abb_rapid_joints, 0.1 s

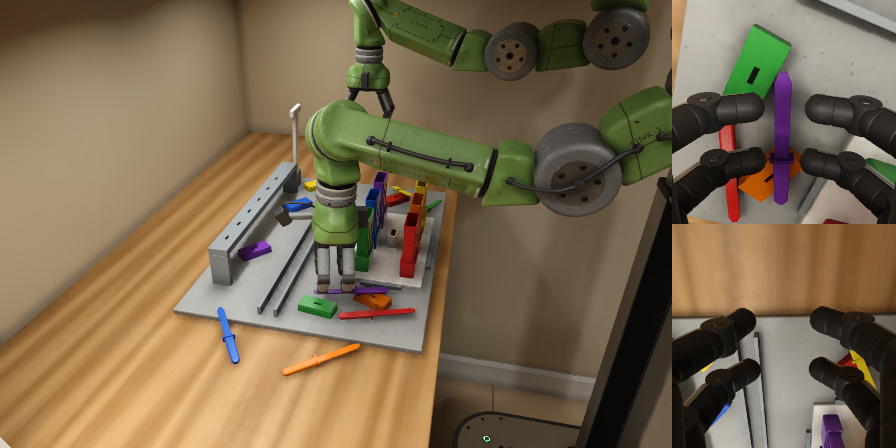R joints 14 -10 75 43 129 136 -65, 508 -303 140, 0 0 -100, -100 0 0, 32, tips 18 -24 147, 18 24 146, -18 24 147, -18 -24 147. L joints -2 -22 61 61 138 121 -111, 471 184 47, 4 1 -100, 32 -95 0, 21, tips 18 19 131, 18 -19 131, -18 -18 131, -18 18 131. Torso joints 817. Base. Camera 297 865 549, 21 -85 -49, -97 -24 0
T_ROB_R: MoveAbsJ [13.9,-10.5,74.8,42.6,128.9,136.2,-65.1], vmax, fine, tool0;
T_ROB_R: g_MoveTo 32.1;
T_ROB_R: Set_thumb [18.4,-24.2,146.7];
T_ROB_R: Set_index [18.4,23.9,146.5];
T_ROB_R: Set_middle [-18.4,24.5,146.6];
T_ROB_R: Set_ring [-18.4,-24.4,146.6];
T_ROB_L: MoveAbsJ [-2.5,-21.9,61.4,60.7,137.9,120.8,-110.6], vmax, fine, tool0;
T_ROB_L: g_MoveTo 21.3;
T_ROB_L: Set_thumb [18.4,18.6,131.0];
T_ROB_L: Set_index [18.4,-18.7,131.1];
T_ROB_L: Set_middle [-18.4,-18.5,130.7];
T_ROB_L: Set_ring [-18.4,18.1,130.7];
Set_torso [817.1];
Set_base [0.0,0.0,0.0];

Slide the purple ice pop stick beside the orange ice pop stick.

T_ROB_R: MoveAbsJ [13.9,-10.4,74.7,42.6,128.9,136.2,-65.1], vmax, fine, tool0;
T_ROB_R: g_MoveTo 32.6;
T_ROB_R: Set_thumb [18.4,-24.1,146.8];
T_ROB_R: Set_index [18.4,24.2,146.5];
T_ROB_R: Set_middle [-18.4,24.1,146.9];
T_ROB_R: Set_ring [-18.4,-23.9,146.9];
T_ROB_L: MoveAbsJ [-2.7,-21.1,59.6,60.4,138.7,118.9,-109.1], vmax, fine, tool0;
T_ROB_L: g_MoveTo 21.1;
T_ROB_L: Set_thumb [18.4,18.1,131.0];
T_ROB_L: Set_index [18.4,-18.2,131.0];
T_ROB_L: Set_middle [-18.4,-18.6,130.6];
T_ROB_L: Set_ring [-18.4,18.2,130.6];
Set_base [-0.1,0.0,0.0];
